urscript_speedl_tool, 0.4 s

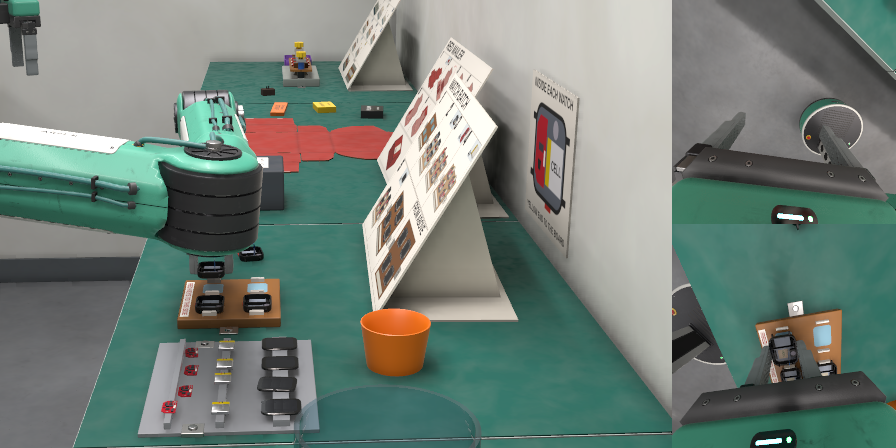R -172 487 1382, 0 100 0, 100 0 6, 37. L -577 295 1951, 0 100 0, 47 0 -88, 110. Base. Camera 537, 0 30 96, 100 0 0

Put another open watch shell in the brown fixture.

speedl(in_tool([-0.004, 0.002, 0.004, 0.00, 0.00, 0.00]), a=5) # right
rq_move(191) # right
speedl(in_tool([0.001, -0.001, 0.001, 0.00, 0.00, 0.00]), a=5) # left
rq_move(0) # left
set_base([0.000, 0.000, 0.000])
